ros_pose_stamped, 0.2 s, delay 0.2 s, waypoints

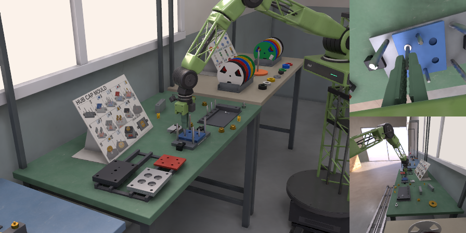R 992 177 65, 0 0 -100, -72 -69 0, 7. Base. Camera 1512 1757 788, -27 -89 -37, -96 29 -2
pose: {position: {x: 0.9917, y: 0.1769, z: 0.0648}, orientation: {x: 0.919, y: -0.394, z: 0.002, w: 0.000}}
gripper: {position: 0.0067}
base: {forward: 0.0000, left: 0.0000, turn_left: 0.000}

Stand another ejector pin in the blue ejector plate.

pose: {position: {x: 0.9900, y: 0.1748, z: 0.0862}, orientation: {x: 0.919, y: -0.394, z: 0.002, w: 0.000}}
gripper: {position: 0.0189}
base: {forward: 0.0002, left: 0.0003, turn_left: 0.000}
